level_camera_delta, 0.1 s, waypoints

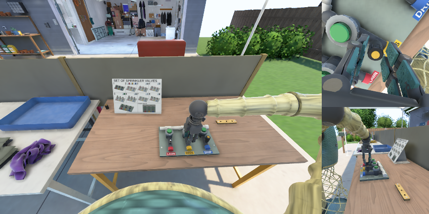R 174 564 370, 0 100 0, 26 0 -96, 34. Base. Head 0 41. Camera 662, 0 65 76, 100 0 0

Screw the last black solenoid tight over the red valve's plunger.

R500478499500500500500 B500500500
